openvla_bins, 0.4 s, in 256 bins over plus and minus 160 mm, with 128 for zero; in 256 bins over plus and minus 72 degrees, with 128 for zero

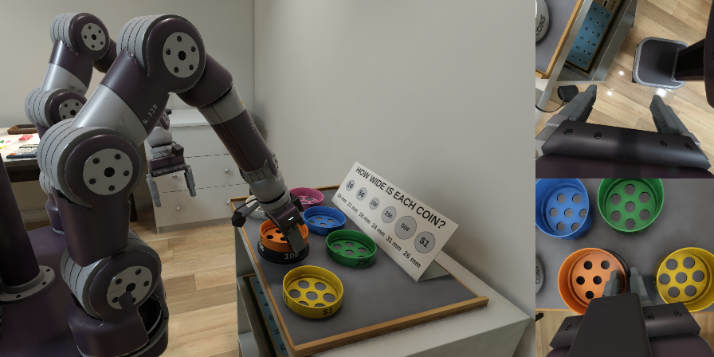R 64 147 729, 36 77 52, 44 36 -83, 22. L -270 55 918, 22 97 14, -82 26 -51, 94. Camera 486, 1 -92 -40

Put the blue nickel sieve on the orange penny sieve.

130 111 123 128 127 128 59 128 128 128 128 128 128 255
